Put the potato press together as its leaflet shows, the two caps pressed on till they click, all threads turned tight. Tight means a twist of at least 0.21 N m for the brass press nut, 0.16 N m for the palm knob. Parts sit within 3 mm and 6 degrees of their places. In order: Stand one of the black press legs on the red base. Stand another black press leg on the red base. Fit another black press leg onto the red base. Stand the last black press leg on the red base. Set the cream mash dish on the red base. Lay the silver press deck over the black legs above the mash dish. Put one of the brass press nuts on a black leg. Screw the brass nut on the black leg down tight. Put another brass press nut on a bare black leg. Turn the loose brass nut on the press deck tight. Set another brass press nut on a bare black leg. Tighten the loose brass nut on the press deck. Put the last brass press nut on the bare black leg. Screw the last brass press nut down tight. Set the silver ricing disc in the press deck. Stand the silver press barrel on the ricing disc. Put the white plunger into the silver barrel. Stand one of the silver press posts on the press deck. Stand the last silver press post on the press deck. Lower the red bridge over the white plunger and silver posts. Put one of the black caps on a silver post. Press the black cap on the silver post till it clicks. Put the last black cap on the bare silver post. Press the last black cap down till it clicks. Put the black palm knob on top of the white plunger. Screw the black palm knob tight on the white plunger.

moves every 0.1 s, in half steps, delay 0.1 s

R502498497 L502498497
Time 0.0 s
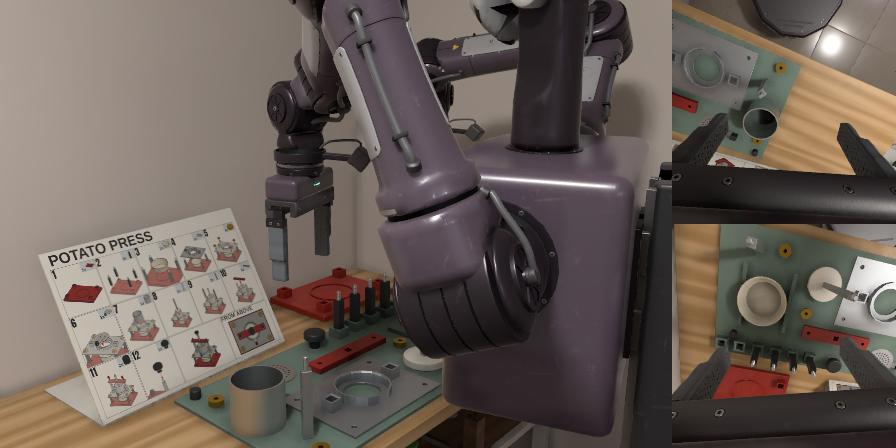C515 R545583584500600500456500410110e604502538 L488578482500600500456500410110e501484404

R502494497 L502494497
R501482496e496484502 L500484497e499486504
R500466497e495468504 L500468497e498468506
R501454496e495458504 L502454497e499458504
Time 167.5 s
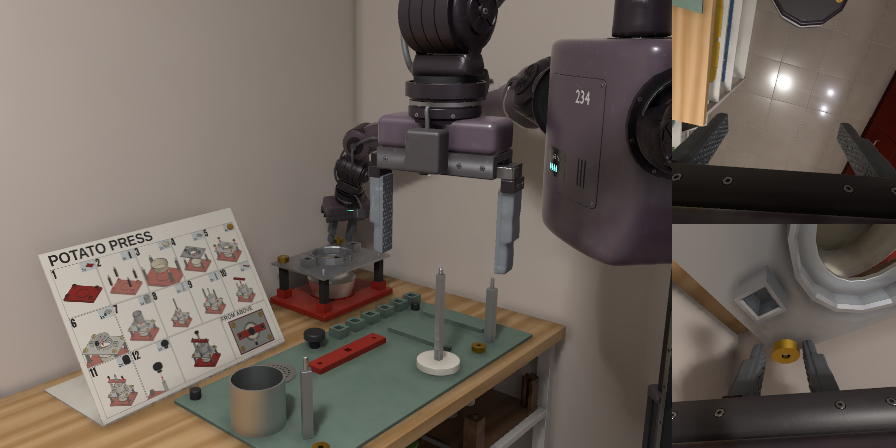C515 R501626676477590538415501447036e574532612 L524551406500600500584500445110e589478369

R500498497499410502500
R501496498499410502500
R502496497500416500484
R502498497500444500500
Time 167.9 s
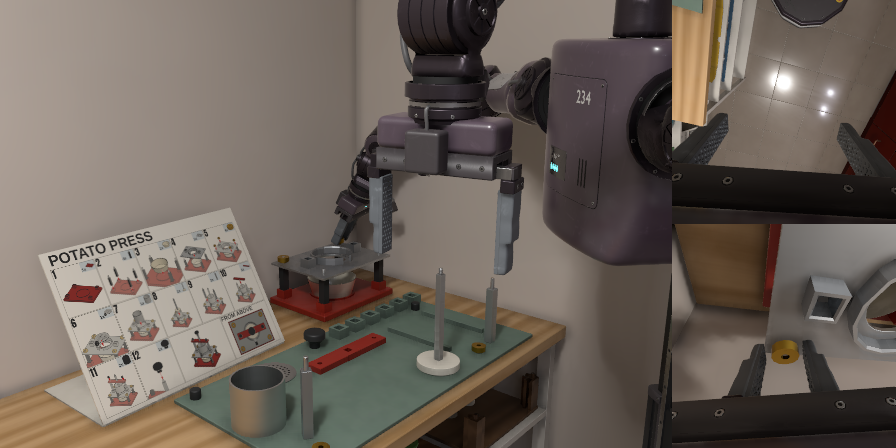C515 R501626676459590515466500406036e575531612 L523551406500600500584500445110e589478369

R504498495500482500500
R504498495500530500500
R505498496500568500500
R504498495502586501500
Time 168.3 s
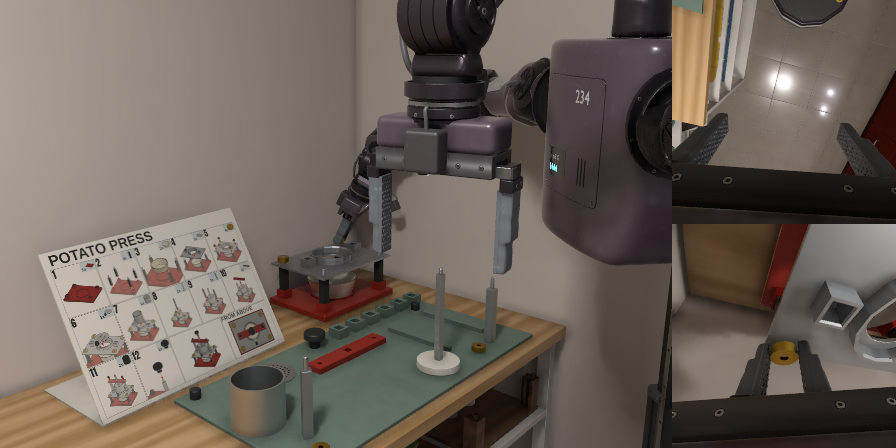C515 R501626676462590521452500412027e576530612 L523551406500600500584500445110e589478369

R502498497500590500500
R501498498499590502492
R501498498499590502500
R503498500500590503500e438556477
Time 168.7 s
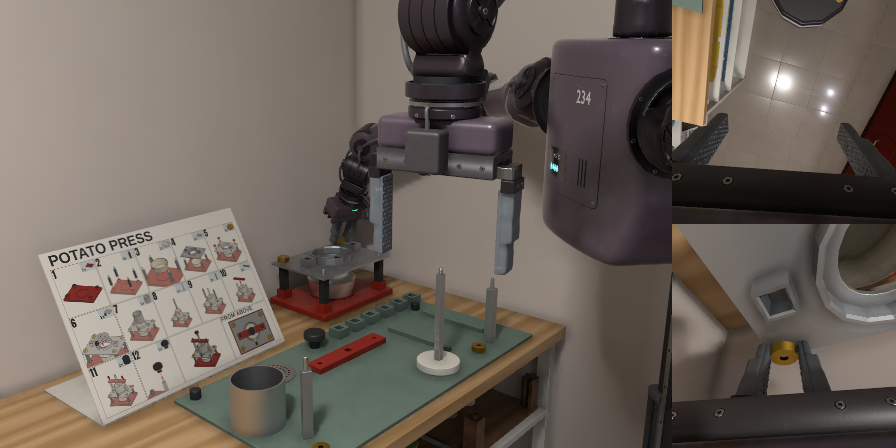C515 R501626676484590541407501463027e572536611 L523551406500600500584500445110e589478369

R503498500502586501510
R502498497500558500509
hold
R503496500499472502500
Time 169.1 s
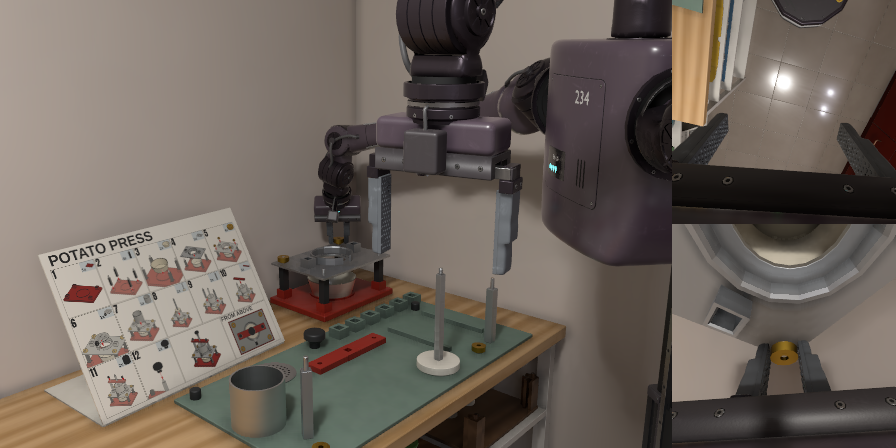C515 R501626676503590544400501505027e560543606 L523551406500600500584500445110e589478369

R504496501499430502500
R506496499499412502500
R504496495499408502500
R502496494500408500500
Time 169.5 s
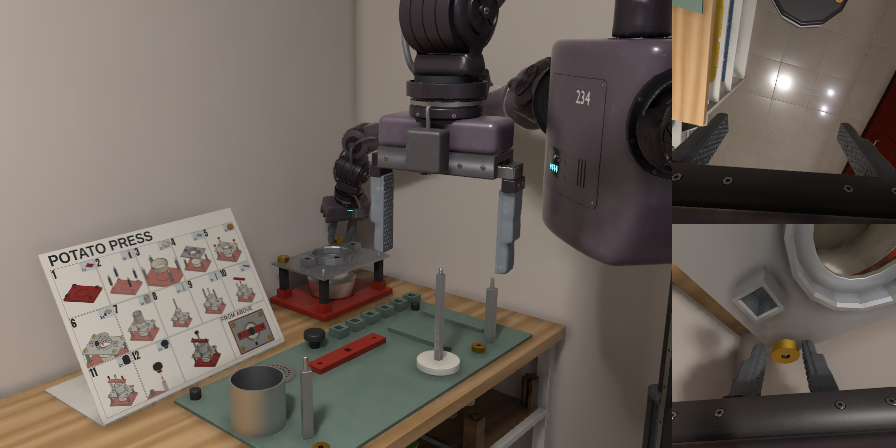C515 R501626676478590537414500448036e574533612 L524551406500600500584500445110e589478369

R501496496500410500500
R500498497499410502500
R503498500499414502484
R504498498500442503500
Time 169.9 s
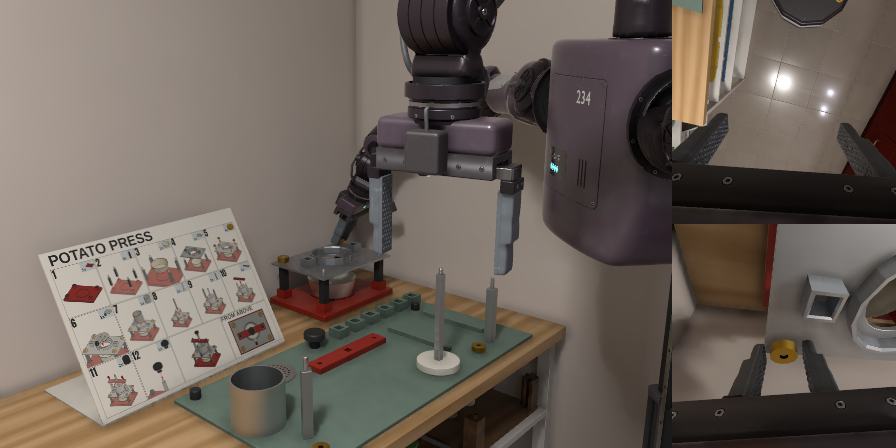C515 R501626676460590515465500406036e575532612 L523551406500600500584500445110e589478369

hold
R505498496501524498500
R505498496501564498500
R504498495500584500500
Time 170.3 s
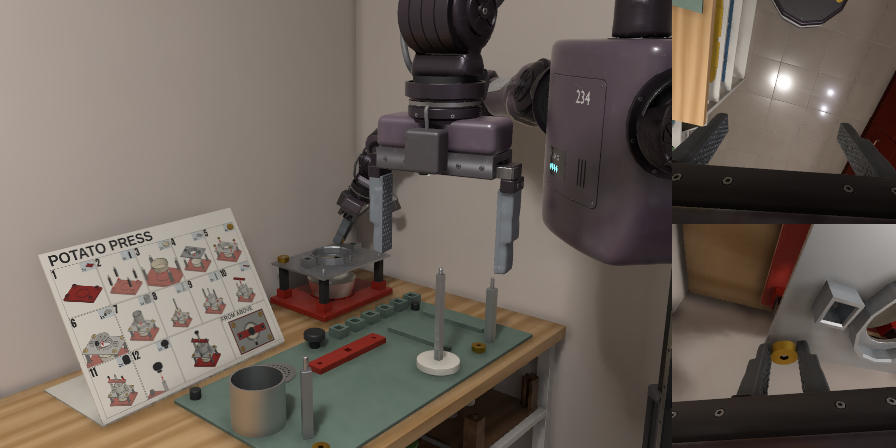C515 R501626676463590524446501416025e576530612 L523551406500600500584500445110e589478369

R502500497500590500494
R504500498500590500500
R503498500499590502500e458546487
R503498500499590502500
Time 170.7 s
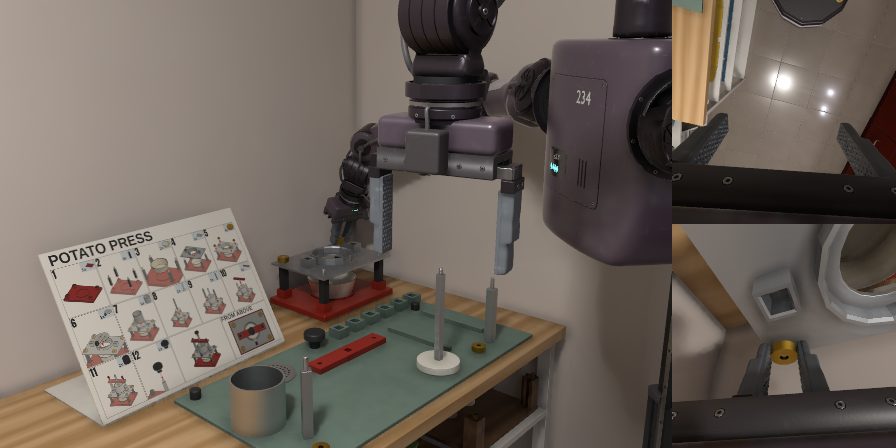C515 R501626676483590540408500461025e572535611 L523551406500600500584500445110e589478369

R501498498500588500511
R502500497500562500500
R504500495502526501500
R504498498500478503500
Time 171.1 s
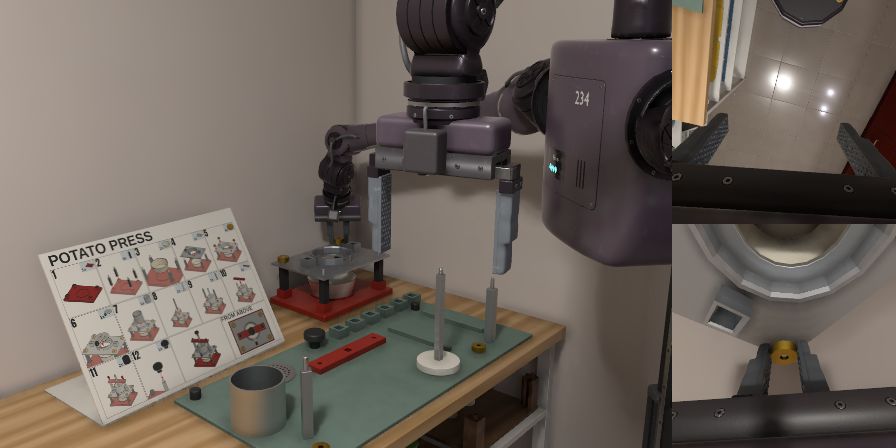C515 R501626676503590544400501505025e560543606 L523551406500600500584500445110e589478369

R504496501499434502500
R504496498500412500500
R502496497500408500500
R502496497500408500500
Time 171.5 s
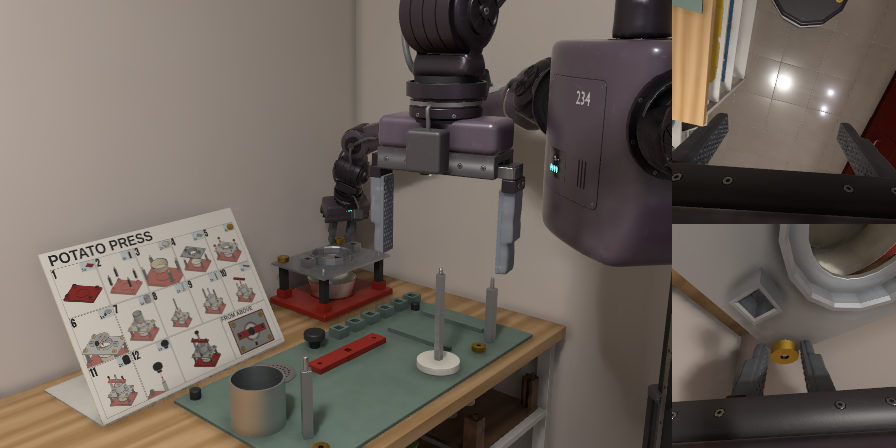C515 R501626676479590538413501450036e574533612 L524551406500600500584500445110e589478369

R501496496500408500500
R501496496500408500500
R504496498499412502484
R504498498499438502500
